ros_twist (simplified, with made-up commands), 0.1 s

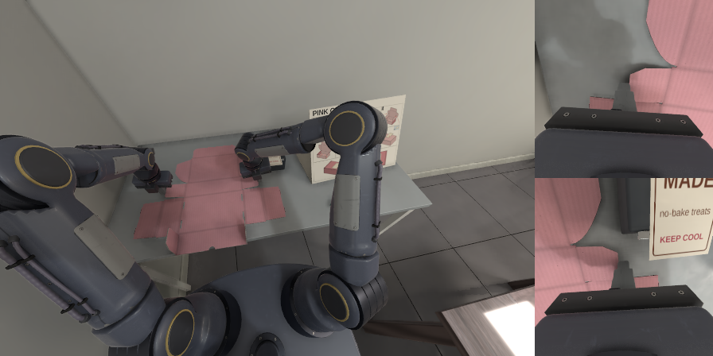R 506 -63 27, 17 -15 -97, -2 -99 15, 0. L 514 328 29, 18 15 -97, -2 -99 -15, 0. Base. Camera 47 -13 623, 61 -11 -79, -18 -98 0

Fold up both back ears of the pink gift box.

right_twist: {linear: {x: 0.006, y: 0.046, z: 0.100}, angular: {x: 0.00, y: 0.00, z: 0.00}}
right_gripper: {position: 0.000}
left_twist: {linear: {x: -0.010, y: -0.053, z: 0.094}, angular: {x: 0.00, y: 0.00, z: 0.00}}
left_gripper: {position: 0.000}
cmd_vel: {linear: {x: 0.000, y: 0.000}, angular: {z: 0.00}}
